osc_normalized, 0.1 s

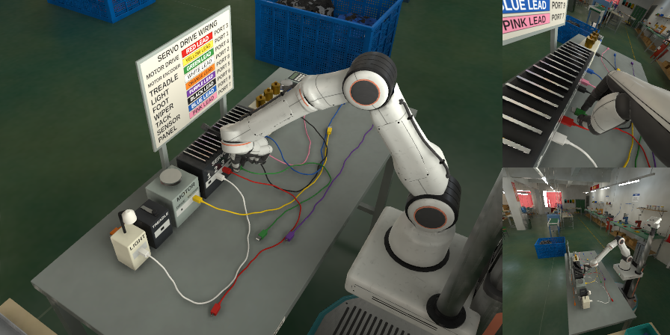R 667 -48 75, 26 0 -97, -1 -100 0, 2, tips 22 48 176, 23 79 178, 10 64 89, -15 61 80, -31 59 72. Base. Camera 20 879 1095, 40 -62 -67, -84 -54 -1

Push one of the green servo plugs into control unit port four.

[-0.002, -0.001, 0.002, 0.000, 0.000, 0.000, 1.00, -0.002, -0.021, 0.008, -0.006, 0.016, 0.011, 0.000, 0.000, 0.000, 0.000, 0.000, 0.000, 0.000, 0.000, 0.000, 0.000, 0.000, 0.000]
